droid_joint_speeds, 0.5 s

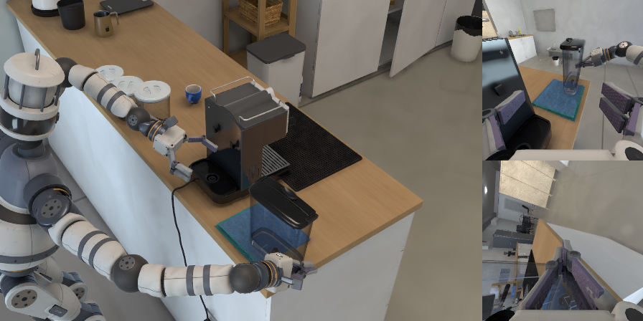R joints 128 82 80 45 131 53 19, 498 -682 73, 88 4 -47, -43 -33 -84, 0. L joints 159 -13 60 81 2 5 148, 429 -304 190, 40 -87 -29, -91 -41 -1, 120. Torso joints 397. Camera -193 -1360 1223, 44 63 -64, 82 -57 1

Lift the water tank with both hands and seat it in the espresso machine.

[-0.08, 0.01, -0.02, 0.15, 0.12, -0.04, -0.08, 1.00, 0.00, 0.00, 0.00, 0.00, 0.00, 0.00, 0.00, 0.00, 0.000]
